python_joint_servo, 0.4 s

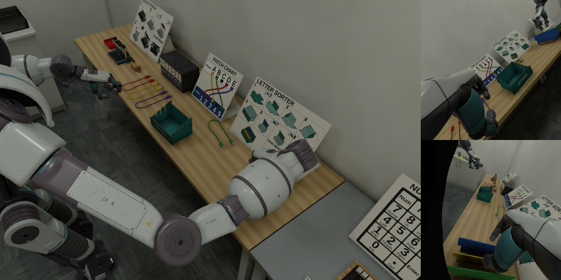R joints 43 44 -20 71 87 -93 -68, 656 -431 149, -15 6 -99, 26 96 2, 23, tips 21 28 153, 22 88 154, 9 54 93. L joints -24 51 13 130 51 -37 -2, 450 347 162, 28 -13 -95, -87 39 -31, 16, tips 24 -32 133, 25 -84 135, 9 -54 93. Torso joints 557. Base. Camera 77 -884 1052, 44 56 -70, 79 -62 0
right.servo_j([0.757, 0.770, -0.348, 1.236, 1.511, -1.619, -1.194])
right.gripper.move(0.023)
right.move_thumb(0.021, 0.028, 0.153)
right.move_index(0.022, 0.088, 0.154)
right.move_middle(0.009, 0.054, 0.093)
left.servo_j([-0.421, 0.889, 0.228, 2.272, 0.883, -0.652, -0.032])
left.gripper.move(0.016)
left.move_thumb(0.024, -0.032, 0.133)
left.move_index(0.025, -0.084, 0.135)
left.move_middle(0.009, -0.054, 0.093)
torso.move(0.557)
base.move(0.000, 0.000, 0.000)

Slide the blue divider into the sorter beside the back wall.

right.servo_j([0.601, 0.813, -0.242, 1.407, 1.518, -1.438, -1.287])
right.move_index(0.022, 0.087, 0.155)
right.move_middle(0.009, 0.055, 0.093)
left.servo_j([-0.421, 0.888, 0.227, 2.272, 0.880, -0.654, -0.031])
left.gripper.move(0.017)
left.move_thumb(0.024, -0.032, 0.134)
